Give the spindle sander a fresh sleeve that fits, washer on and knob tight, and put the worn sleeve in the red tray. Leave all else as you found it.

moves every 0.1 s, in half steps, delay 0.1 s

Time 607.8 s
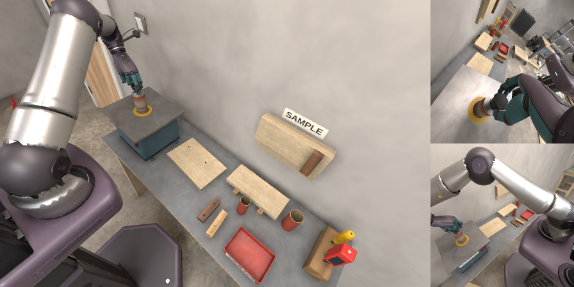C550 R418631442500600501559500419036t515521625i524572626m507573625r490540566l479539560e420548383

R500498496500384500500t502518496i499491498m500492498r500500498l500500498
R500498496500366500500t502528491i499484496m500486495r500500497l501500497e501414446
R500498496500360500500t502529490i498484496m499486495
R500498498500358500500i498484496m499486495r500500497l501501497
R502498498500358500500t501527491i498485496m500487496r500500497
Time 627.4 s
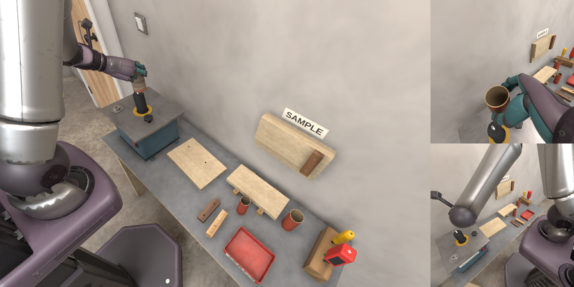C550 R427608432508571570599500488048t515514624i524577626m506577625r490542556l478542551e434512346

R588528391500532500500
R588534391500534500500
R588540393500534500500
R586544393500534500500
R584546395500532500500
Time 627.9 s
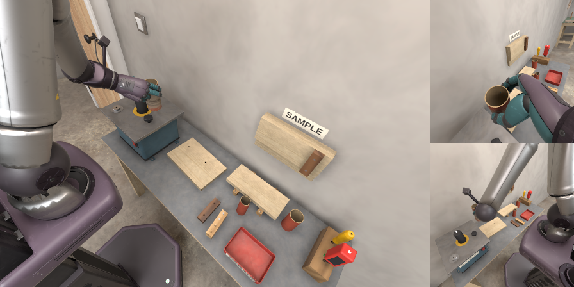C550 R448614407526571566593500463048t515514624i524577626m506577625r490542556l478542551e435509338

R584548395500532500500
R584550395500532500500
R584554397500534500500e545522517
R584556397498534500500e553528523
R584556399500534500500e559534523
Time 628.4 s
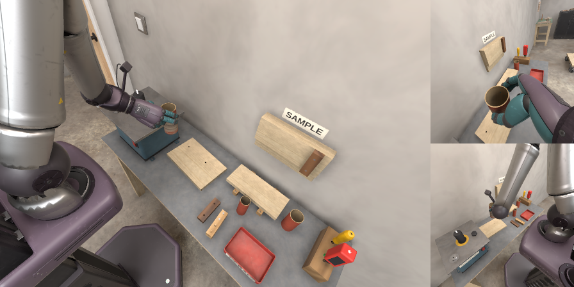C550 R466625386540571558582501443048t515514624i524577626m506577625r490542556l478542551e441511339

R582558399500532500500
R580558399500532500500
R580560399498532500500
R580560399500532500500
R582560401500532498500
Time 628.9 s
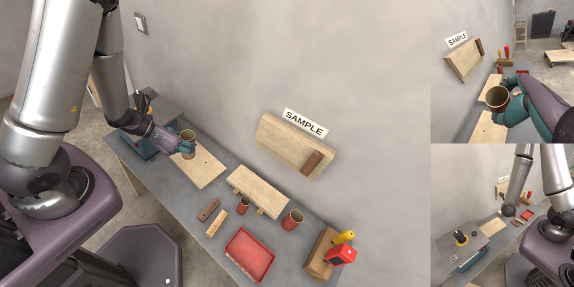C550 R484637365552571547567500425048t515514624i524577626m506577625r490542556l478542551e454519344

R582560399500534498500
R580560399500534500500
R580560401500534500500e577558479
R580562401500532500500
R582562401500532500500
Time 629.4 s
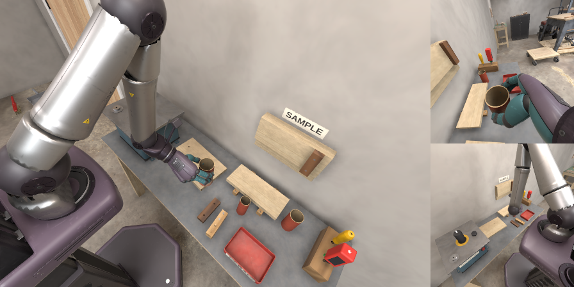C550 R500649346561571535549500413048t515514624i524577626m506577625r490542556l478542551e469530344

R582562401500532500500
R580562401500532500500
R580562403500532500500
R580562403500534500500
R582560403498534500500
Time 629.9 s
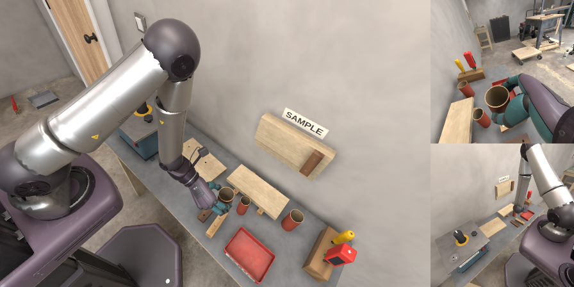C550 R518662325568571520528500404048t515514624i524577626m506577625r490542556l478542551e483542337

R582560403498532500500
R580560403500532500500
R579560405500532500500
R573554414500530500500e537558450
R560544428500524500500e529550456
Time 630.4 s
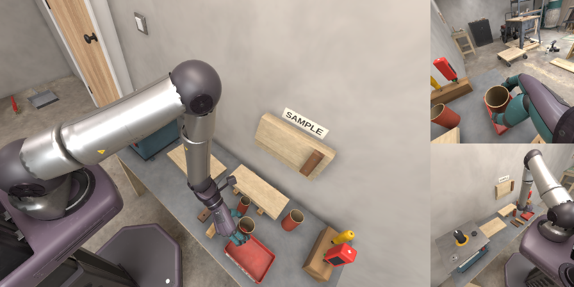C550 R537677302571571501502500400048t515514624i524577626m506577625r490542556l478542551e493555328

R541530450500516500500
hold
R505506490
hold
hold
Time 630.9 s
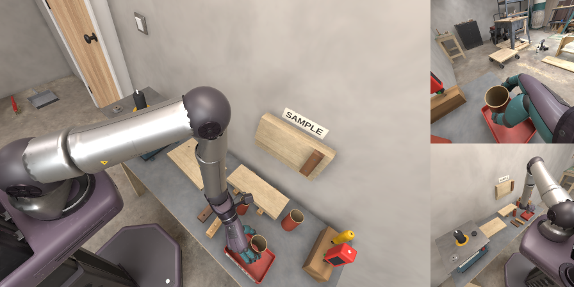C550 R546683292570571493491500400048t515514624i524577626m506577625r490542556l478542551e497562322

hold
hold
hold
R496498502
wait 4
R498520498
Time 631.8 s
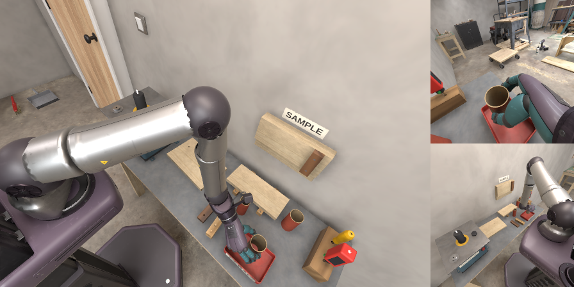C550 R545683293570571493491500400048t515514624i524577626m506577625r490542556l478542551e497562323

R498542498
R498562498
R498566500
R498556500
R496540500t502514499i499492499m500493499r500501500
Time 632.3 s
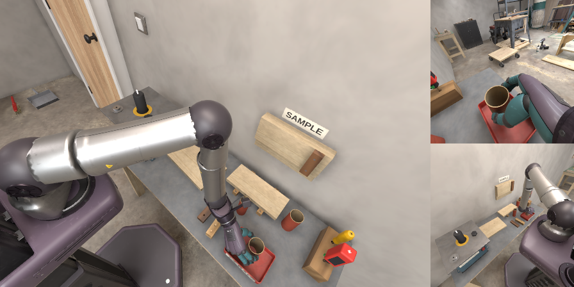C550 R546693293570571493491500400048t515514624i524577626m506577625r490542556l478542551e499571323

R496522498t501505500i500497500m500498500
Rt500499500i500501500m500501500r500499500
Rt500497500i500503500m500503500r500499500
Rt499496500i500505500m500505500
Rt499495500i500508500m500508500r500500503l500500503
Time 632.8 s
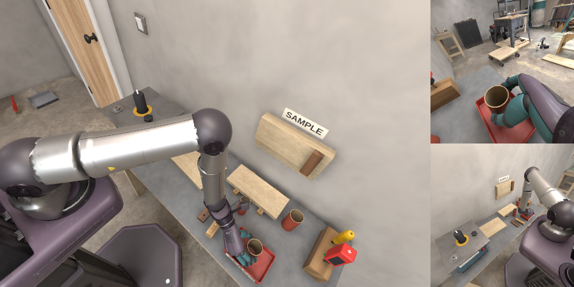C550 R545697292570571493491500400053t516511625i524579626m506579626r490542556l478542551e500576323

Rt500498500i500506500m500506500r500499504l500499503
Ri500503500r500499507l501498506
Rl500499503
Rt500501500r500500504
Rr500500502l500500502
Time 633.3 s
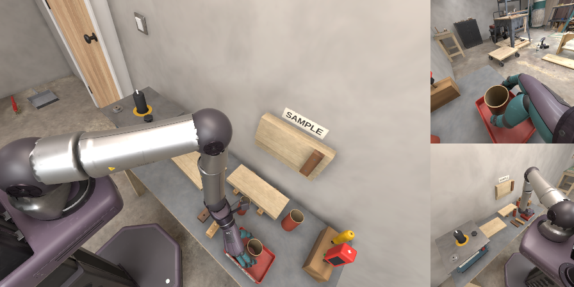C550 R545697292570571493491500400062t515508625i524585626m506585626r490540563l478540556e500576323

Rr500500502
hold
Rr500500501l501500501
Rl501500501
R496494500t500493500i500506500m500507500
R490488501l500499501
R478474503
R466456504
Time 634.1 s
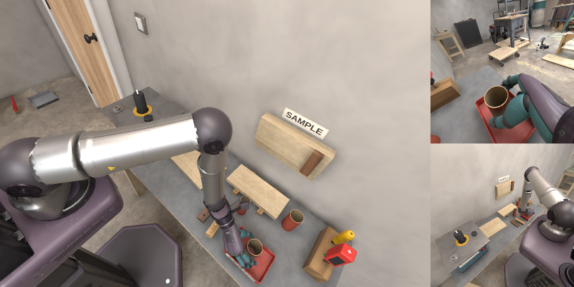C550 R545696293570571493491500400073t515503625i524591626m506591626r490540566l479539559e500575323

R456438505t500498500i500502500m500502500
R452422507
R477420517500498498500
R522426537502494498500
R569444552502488498500
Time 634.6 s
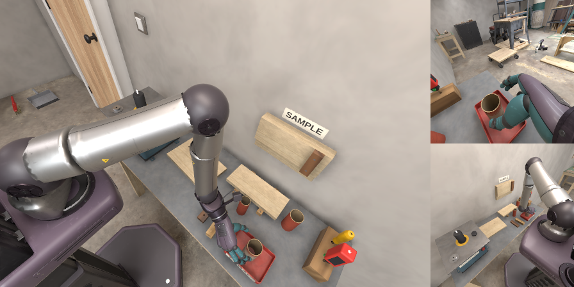C550 R538683295571571494491500400078t515500625i524593626m506593626r490540566l479539559e497563325

R596464565500486498500
R606484568500486498500
R608500570500486496500
R608512570500486496500
R606522568500486496500
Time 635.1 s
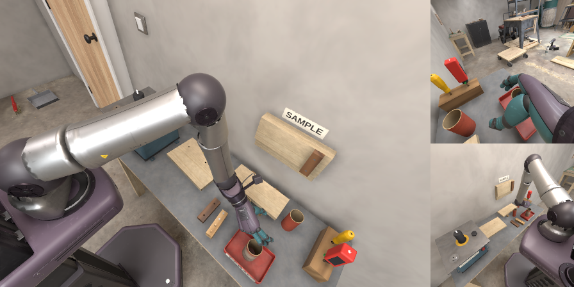C550 R556677307572570500499500400078t515500625i524593626m506593626r490540566l479539559e495559327

R594526561502486496500
R575524548502488498500
R550518531
R525510517
R508504506
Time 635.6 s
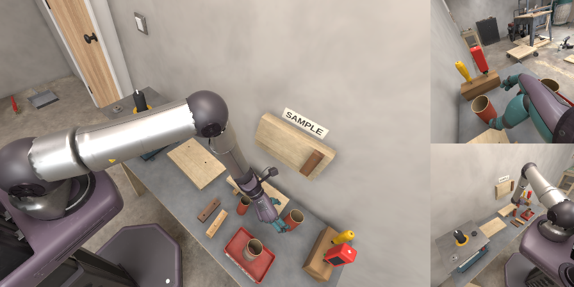C550 R575682320573568507508501400078t515500625i524593626m506593626r490540566l479539559e497570330

hold
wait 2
R516514501500498498500
R534532502498498498500
R550548503
R554552503
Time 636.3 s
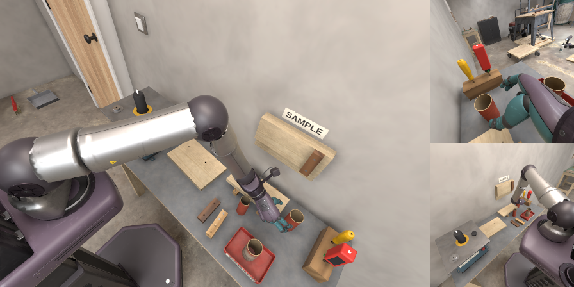C550 R578685320573568507509500400078t515500625i524593626m506593626r490540566l479539559e498574330

R554550503
R550548503t500503500i500497500m500495500
R542540504
R532530502t500503500m500495500
R518518501t500503500i500497500m500497500
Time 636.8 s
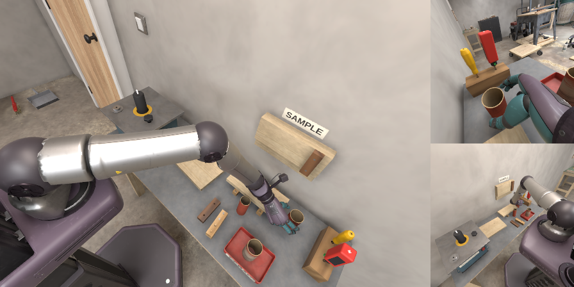C550 R590696321573568507510500400073t515502625i524590626m506590626r490540566l479539559e499591328

Rt500503500
Rt500499500i500502500
Rt500504500i499500500m500497500r500500499l500500499
R498498500t500503500i500497500m500495500r500500501l501500500
Rt500510500i500491500m500488500
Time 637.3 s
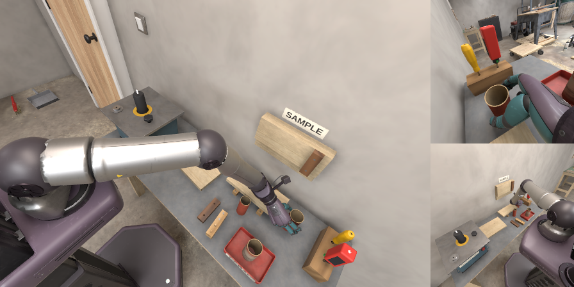C550 R592698321573568507510500400067t515506625i523589626m506586626r490540565l478539559e499596327

Rt500510500i500491500m500495500r500500501l500500501
Rt500510500i500490500m500494500
Rt500501499i500501499m500498499r500500499
Rt500506499i500500499m500493498r500500497l501501498
Rt501513498i499497499m500490497
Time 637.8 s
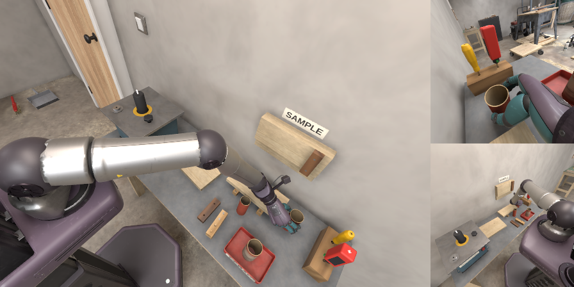C550 R592698321573568507510500400052t515512625i524580625m506579626r490540566l478539560e499596327

Rt501514499m500492498r500500497l501501497
Rt500517498i500492500m500487498r500500497l501500497
Rt500517498r500500497
Rm500486497r500500497l500500498
Rt500518497m499487497r500500497l500500498
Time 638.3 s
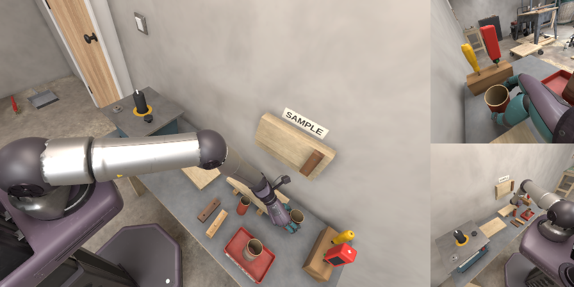C550 R592698321573568507510500400048t516514625i524578626m507577626r490540561l479540555e499596327

Ri499494499m499488497l500500498
Rr500501497l500501498
R498486500
R498466500
R498438500r500501499l500501498
R498412500
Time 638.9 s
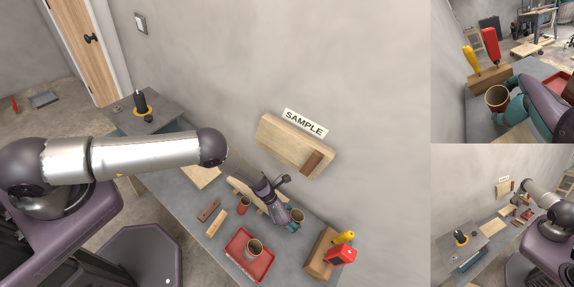C550 R592695322573568507510500400048t516514624i523577625m506577626r490541557l479541552e499594327

R482400509500496500500
R457400527500490500500r499501499
R428410544500482500500
R409422559500478500500
R398430566500474500500
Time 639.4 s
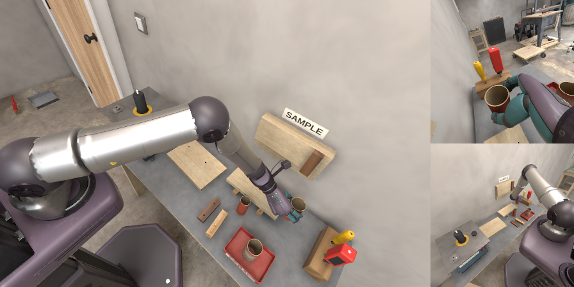C550 R587678325573568510515500401048t516514624i523577625m506577626r490542556l478541551e498572329

R396434568500474500500
R394436566500474500500
R394438568500474500500
R394438568500474500500
R394440568500474500500
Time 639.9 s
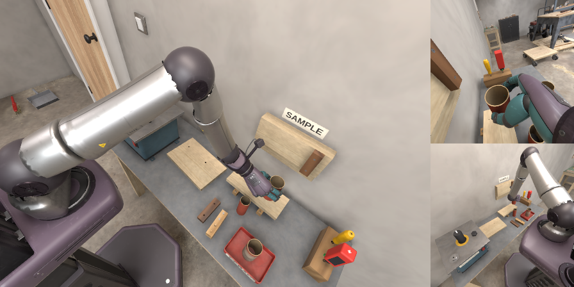C550 R563663341569568525534500406048t516514624i523577625m506577626r490542556l478542551e489551335

R394440570500474500500
R394442568500474500500
R396442570502474500500
R394444570502474500500t499518497
R394444570500474500500
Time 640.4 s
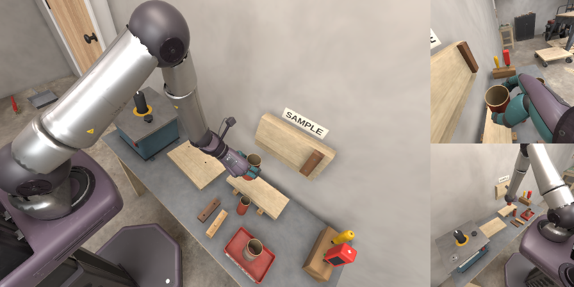C550 R541651357563568538552500414048t516514624i523577625m506577626r490542556l478542551e477536339

R394446570500472500500e444448503
R394446570500472500500
R394448570500472500500
R394448570500474500500
R394448570500474500500
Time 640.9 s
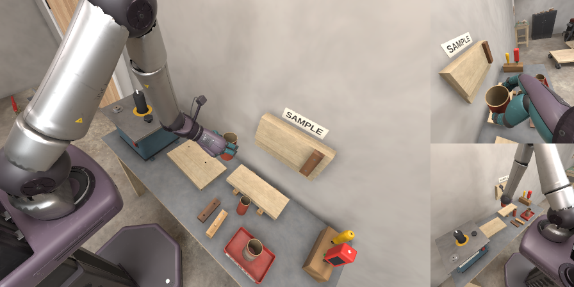C550 R519639372554568549567500426048t515514624i523577625m506577626r490542556l478542551e465524340

R392450570500474500500
R392450570500474500500
R392452570502474500500
R394452572502474500500
R392454572500472500500
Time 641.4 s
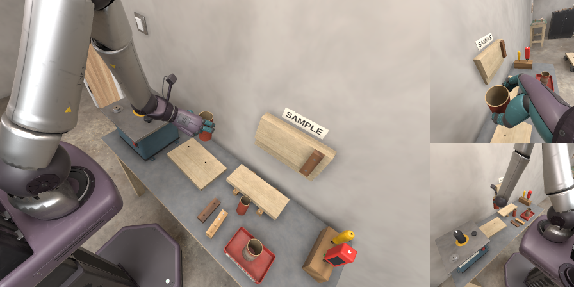C550 R498630386546568557579500438048t515514624i523577625m506577626r490542556l478542551e452516341

R392456572500472500500
R392458572500472500500
R392458572500474500500
R392460574500474500500e468488500
R390462575500474500500
